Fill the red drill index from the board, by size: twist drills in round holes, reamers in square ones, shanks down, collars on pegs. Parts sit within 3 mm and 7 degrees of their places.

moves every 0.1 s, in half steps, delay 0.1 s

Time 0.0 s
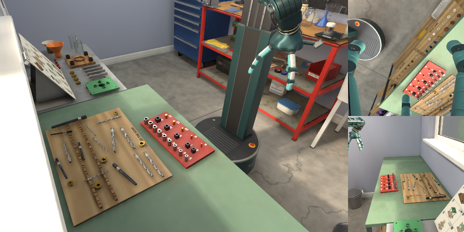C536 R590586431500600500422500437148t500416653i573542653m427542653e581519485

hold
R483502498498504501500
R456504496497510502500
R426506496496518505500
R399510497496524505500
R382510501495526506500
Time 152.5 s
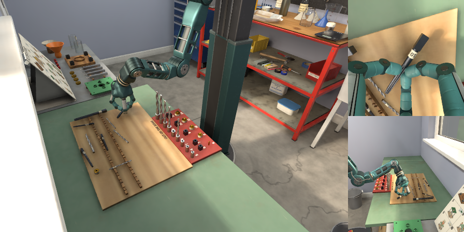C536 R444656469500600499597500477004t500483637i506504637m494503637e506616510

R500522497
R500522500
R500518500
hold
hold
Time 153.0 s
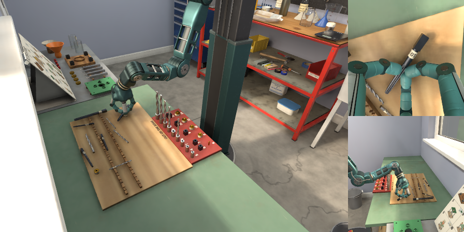C536 R444660469500600501597500477004t500483637i506504637m494503637e507616510

hold
R500500500t500514490i486492485m516491484
Rt500508494i495497492m506497491
Rt500500498i506504498m494504498
Rt500498500i510506500m489506500
Rt500498501i511507502m488507501
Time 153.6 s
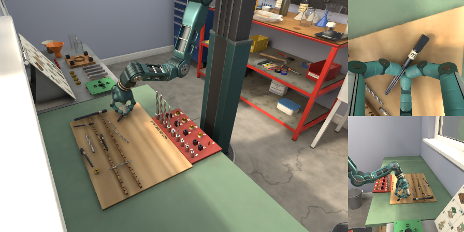C536 R444661469500600501597500477008t500483635i509505635m492505635e507616510

Rt500498501i509505502
Ri503502501m497502501
hold
Ri499499500
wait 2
R498472490494506501500
R495444478486516499500
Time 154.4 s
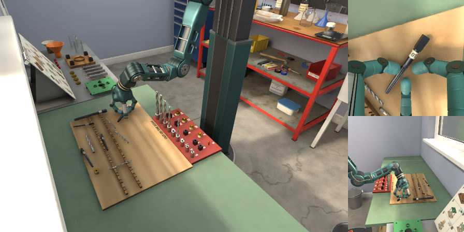C536 R444660469500600501597500477023t500480637i517510637m483510637e507616510

R492430452464536497500
R490430430444554493500
R484434421431570490500
R477440423426576487500
R468446431427580482500
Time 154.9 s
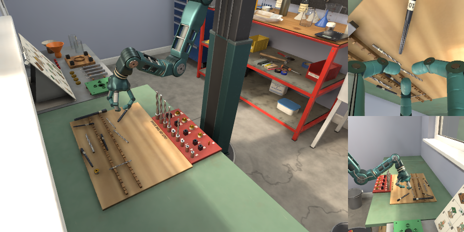C536 R441644454497593463581481445023t500480637i517510637m483510637e501614506

R460448442431584478500
R456454459436586474500
R450460475439586471500
R448468491442588466500
R449476503446590462500
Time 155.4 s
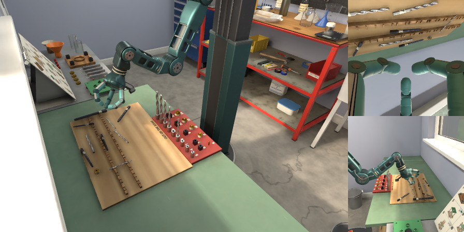C536 R430630440467560427520429432023t500480637i517510637m483510637e498612507

R453486516451590458500
R459498529455590456500
R469510539459590452500
R478520544462590449500
R492528548467590445500
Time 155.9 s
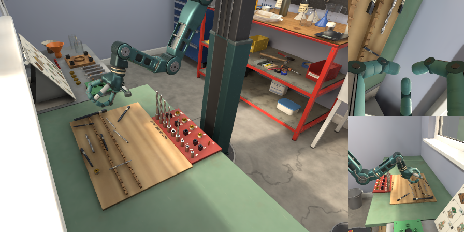C536 R418627445433551447449416483023t500480637i517510637m483510637e495612508

R505534551470588442500
R521538548473586437500
R536542544479586434500
R551540539484584431500
R565536531487582430500
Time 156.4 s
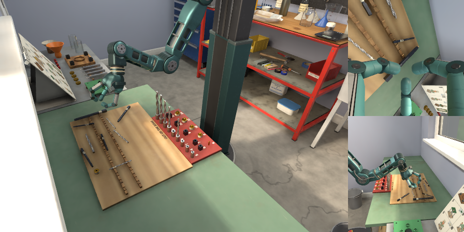C536 R421637458441579485428458556023t500480637i517510637m483510637e493611509

R571528524490574433500
R569522517493564435500
R557516510496550448500
R542512503499534463500
R524508502499518482500
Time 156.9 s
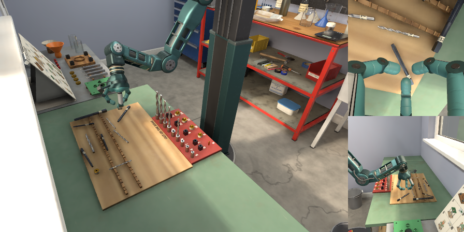C536 R439645464491600500464497593023t500480637i517510637m483510637e491611511

R509504502499506494500
hold
hold
R497522500500502500500
R496546499
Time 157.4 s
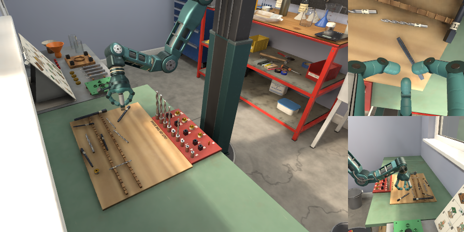C536 R443646465500600500472500596023t500480637i517510637m483510637e492611512

R497552500500502500500
R500546500
R500538500
R500530500
R500522500
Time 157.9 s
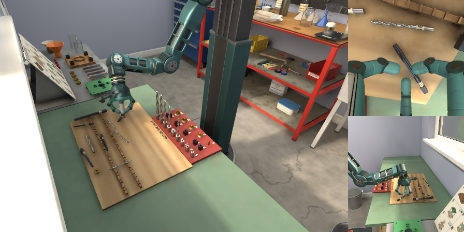C536 R442658465500600500473500596023t500480637i517510637m483510637e494613513

R500514500
R500508500
hold
hold
hold
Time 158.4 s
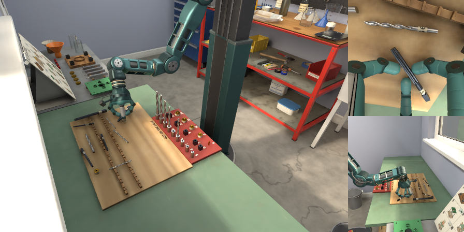C536 R442661465500600500473500596023t500480637i517510637m483510637e495613513

Rt500505500i496497500m505497500
hold
Ri495497500
Rt500504500i495497500m505497499
Rt500504500i500500499m505497499
Rt500504500m505497499
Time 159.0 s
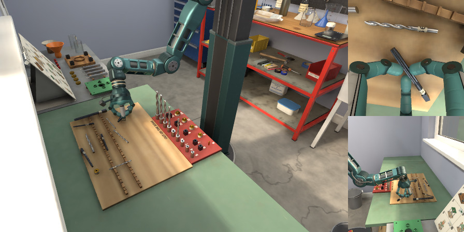C536 R442661465500600500473500596013t500486637i513508638m488507637e495613513

Rt500505500m505497500
Rt500505500m505497500
Rt500505500m505497500
Rm502499499
Rt500503497i494497496m505497495
hold
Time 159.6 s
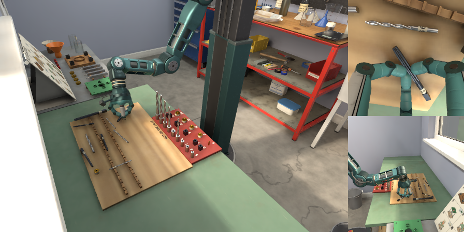C536 R442661465500600500473500596006t500492637i515509636m493504637e495613513

Rt500504497i493496497m506496496
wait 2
R492474491497500500500
R484444482496500505500
R474414471494496513500
R469396462496490525500m506497495
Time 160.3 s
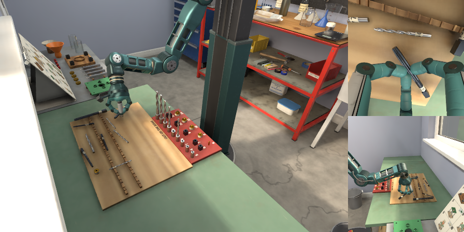C536 R440653462497600498473501596006t500492637i515509637m493504638e493612512

R463388450498476547500
R462394441501462565500
R467406435508452579500
R475418436515448587500
R487424436519444588500
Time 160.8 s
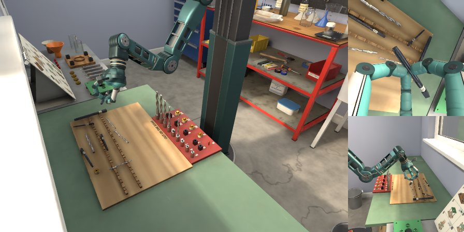C536 R429626447447585491450478583006t500492637i515509637m493504638e492609504

R502428437525442587500
R517430437531442586500
R532434438535442584500
R546438442539444583500
R561444444543444581500
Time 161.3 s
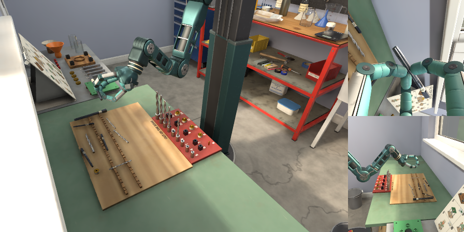C536 R432606430411531466456420541006t500492637i515509637m493504638e505612500

R572452445548446580500
R581458450551448580500
R589470456554452580500
R595482461555454578500
R598494468559456576500
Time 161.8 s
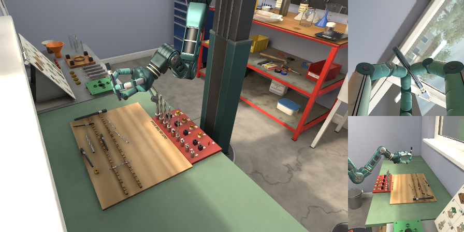C536 R453594416429494430519402490006t500492637i515509637m493504638e517617504

R597502475562458576500
R595514484565462578500
R590524493565466578500
R582532504567470577500
R574538513568474578500
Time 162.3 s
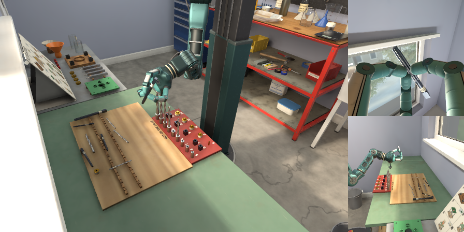C536 R479597411461505408582456464006t500492637i515509637m493504638e525620512

R564542523570480579500
R555542531570484579500
R544540538570488579500
R533536542568490581500
R524532550568496581500
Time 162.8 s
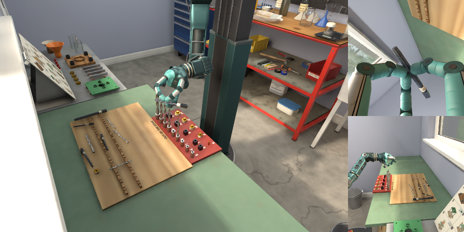C536 R494609419461537416587543478006t500493637i515509637m493504638e530622523

R520528555567500582500
R516520557565504586500
R515516558561506587500
R520518558557508589500
R526528557549510589500
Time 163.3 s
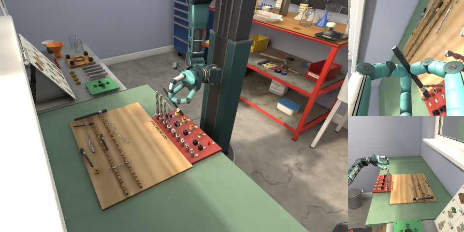C536 R499615434427536441529593521006t500493637i515509637m493504638e529623533

R527550553536506580500
R528572545524500566500
R519572533510496542500
R509556520502494520500
R502532510
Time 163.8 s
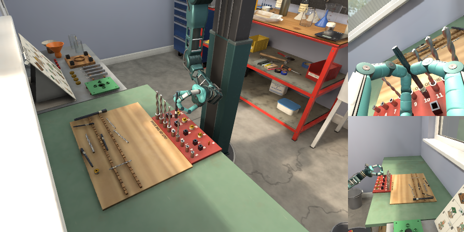C536 R505629446414501448475587543006t500493637i515509637m493504638e526622541

hold
hold
hold
R501502498503502497500
R503504497504504495500
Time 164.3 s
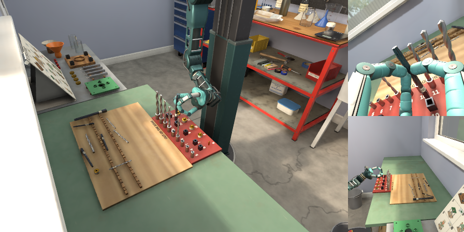C536 R505631447415500447474587543006t500493637i515509637m493504638e526622541

R503504497505504494500
R503504497504502495500
R501508498
R500510500
R500510500
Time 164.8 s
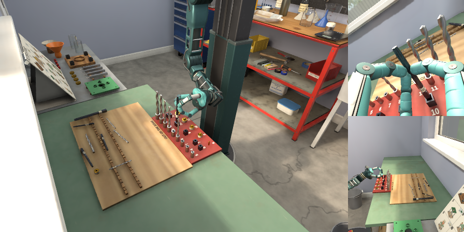C536 R505633446414505449478586546006t500493637i515509637m493504638e526622540

R500508500
R500506500
hold
hold
hold
R500506500
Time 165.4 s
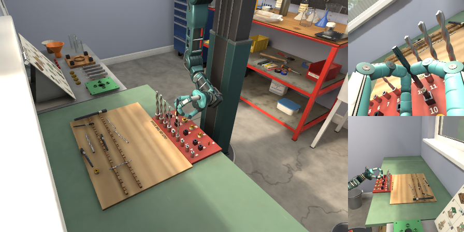C536 R505635446414505449478586546006t500493637i515509637m493504638e526622539

R500514500
R500518500
R500516500
R500512500
R500508500
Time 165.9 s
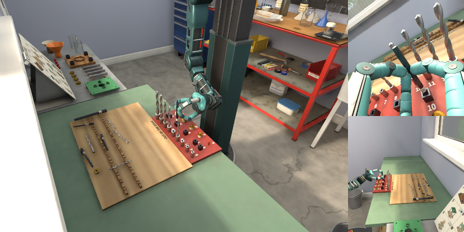C536 R505638446414505449478586546006t500493637i515509637m493504638e527622538

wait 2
Rt500503497
Rt500500498i495497497m502499497
Rt500493499i499499498m495503498
Rt500489501i501501499m491505499
Rt500489501i502501499m490506499
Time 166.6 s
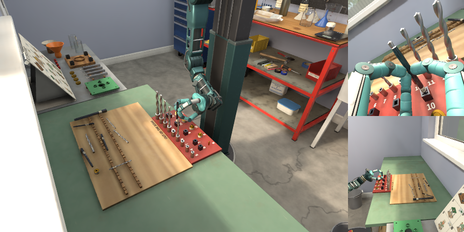C536 R505639446414505449478586546008t500491636i515509637m492505637e527622538

Rt500493500
Rt500498499m497502500
hold
hold
hold
R516484518498506499500
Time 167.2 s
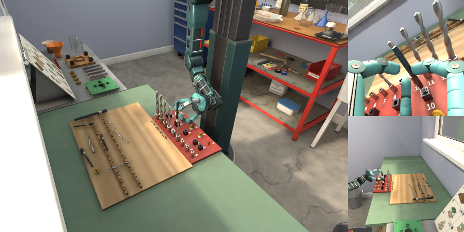C536 R505639446414505449478586546023t500481636i517510636m483510636e527622538

R532466536498514496500
R530448542499538482500
R515434533505562463500
R489426494509574441500
R460426455509574428500
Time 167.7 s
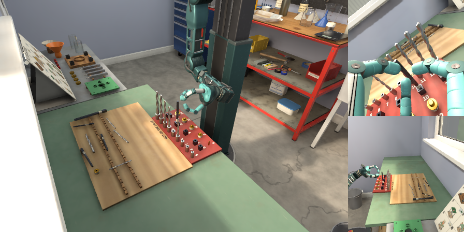C536 R510629455405518473502587549023t500481636i517510636m483510636e529623533

R429432425505562427500
R406444409498546429500
R390466407487532436500
R381490412481526444500
R378522422477526448500
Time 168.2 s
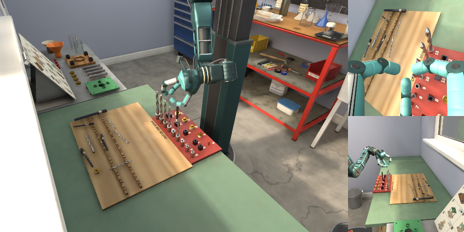C536 R493616437434573517574559532023t500481636i517510636m483510636e535613492

R379548433475530451500
R378570451472538449500
R380580470467544448500
R391580489468546454500
R412578501473544460500
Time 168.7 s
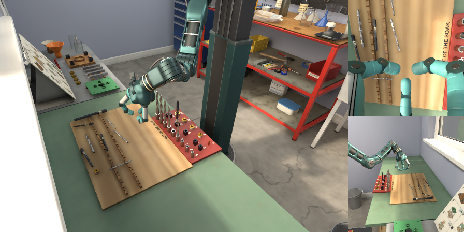C536 R463630422480597511598520496023t500481636i517510636m483510636e511598475

R448570504483528476500
R482558503
R499536502497502500500
hold
hold
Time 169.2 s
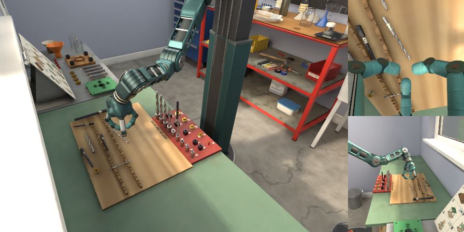C536 R452646421501600500597499474023t500481636i517510636m483510636e499593475

hold
hold
R500524500t500503500i498499500m502499500
R502546501t500502499i498499499m502499499
R502554501t500506497i493496496m507496496
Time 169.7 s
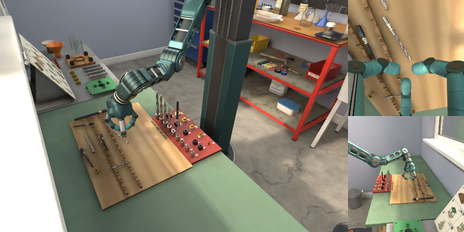C536 R452648421500600500597500474022t500481636i517510636m483510636e499593475

R500546500t500501500i499500500m501500500
R498538499t500503499i496497498m504497498
R500530500t500498502i502501503m498501503
R500522500
R500516500i502501502m498501502
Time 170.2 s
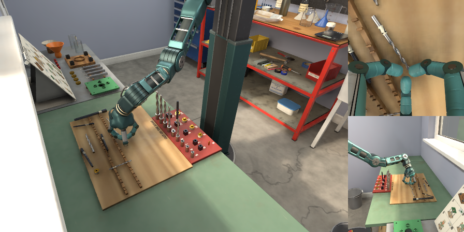C536 R452659421500600500597500474013t500485635i512507634m488507634e499593475

hold
R500504500500500500500
hold
hold
R498502499t500498502
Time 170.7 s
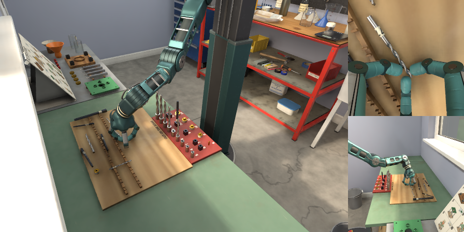C536 R452661422500600500596500474016t500484636i514508636m486508636e499593475

hold
Rt500500502i499499500m501499500
Rt500505500i496497500m504498500
Rt500505500
Rt500505500i496497500m504497500
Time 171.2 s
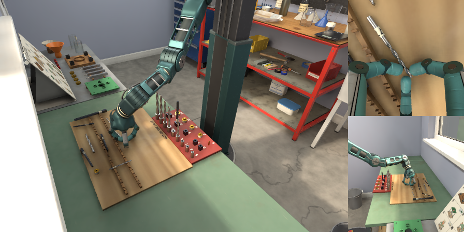C536 R452661422500600500596500474014t500485637i513508637m487508637e499593475

Rt500505500i500500499m504497500
Rt500505500m504497500
Rt500505499i500500499m505497499
Rt500504500m505497500
Rt500503497i494497497m504497496
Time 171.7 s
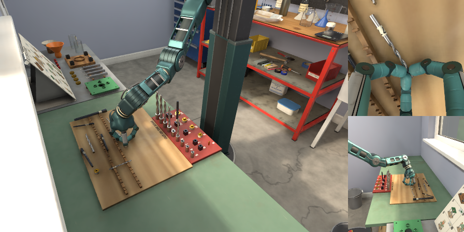C536 R452661421500600500597500474005t500492637i513507637m492504637e499592474

hold
Rt500505496i493496496m505497495
Rm506497496
Ri492496496m507496496
Rt500506496i492495495m507496495
Ri491495495m508495494
Rt500507495i490494494
R500496500i489494493m509495493
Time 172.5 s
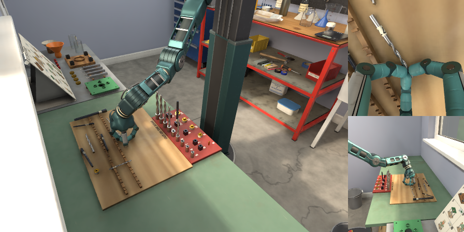C536 R452661421500600500597500474003t500493637i512507637m493504637e499592474

R500490500t500508494m510494492
R500482500i488493492
R500476500i487493491m511494491
R500474500t500509494
R500476500t500509493i486492490m512493490
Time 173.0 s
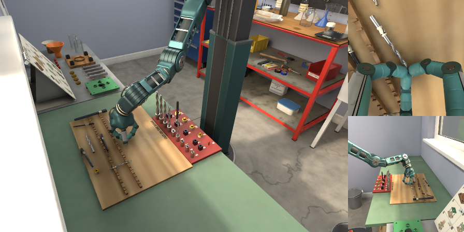C536 R452658422500600500597500474003t500493637i512507637m494504636e500593475

R499484502m512493489
Rt500510492i485491489m513493489
R500498500i484491488m513492488
Rt500510491
Rt500510492i485491489m513493489
hold
R506500499500502500500
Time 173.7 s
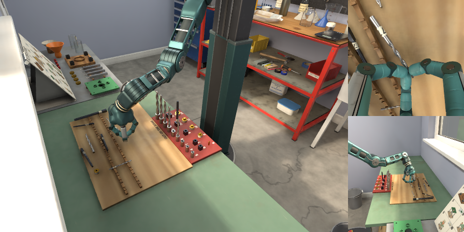C536 R452655422500600500597500474002t500494637i513507637m494504636e500594475

R524498499500510500500
R547496499500518500500
R568498501500524500500
R573502502500526500500
R559510504500522500500m513492488
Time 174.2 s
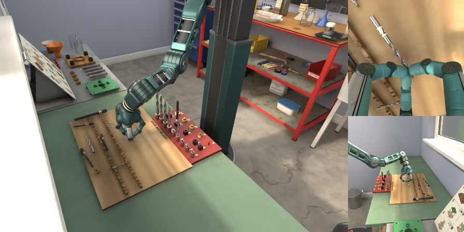C536 R461654421500600500593500463002t500494637i513507637m494504636e504596475

R536514503500514500500t500511491i484491488m514492487
R516510503501506498500t500510492i485491489m513493489
hold
hold
R500500500
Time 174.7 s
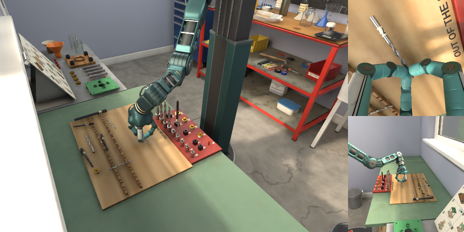C536 R470656422500600500588500452002t500494637i513507637m494504636e508598476

R500504500
R500512500
R500520500
R500520500
R500516500
